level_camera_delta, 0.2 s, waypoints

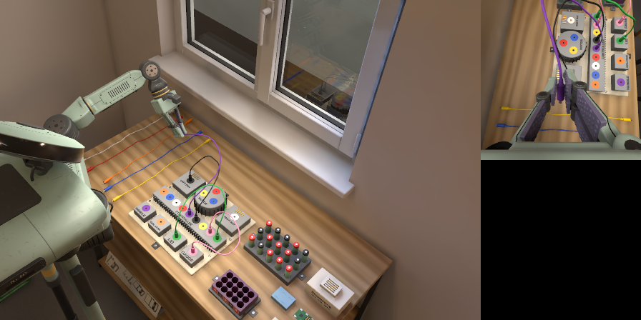R -170 1145 1255, 43 83 -36, -64 0 -77, 12. Base. Camera 2170, 3 71 70, 100 -4 0

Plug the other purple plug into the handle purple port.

R499499500500500500498 B453492498
